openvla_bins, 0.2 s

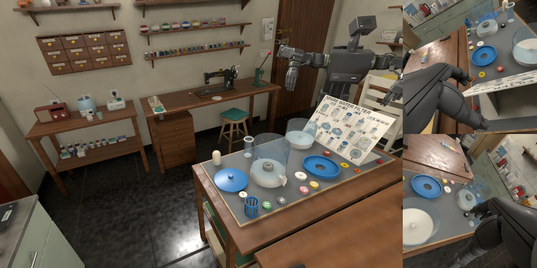R 578 -301 1271, 6 86 51, -41 49 -77, 81, tips 13 -10 103, 18 89 104, 3 90 105, -11 90 102, -24 88 86. L 997 -181 1081, 3 71 70, 72 -50 47, 72, tips 13 3 105, 20 -82 106, 5 -82 106, -9 -34 55, -18 -33 50. Base. Camera 1570, -7 -85 -52

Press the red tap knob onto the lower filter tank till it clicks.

127 128 129 128 128 128 255 128 128 128 128 128 128 128 128 128 128 128 128 128 128 128 127 127 128 128 128 128 227 128 128 128 128 128 128 128 128 128 128 128 128 128 128 128 144 170 114
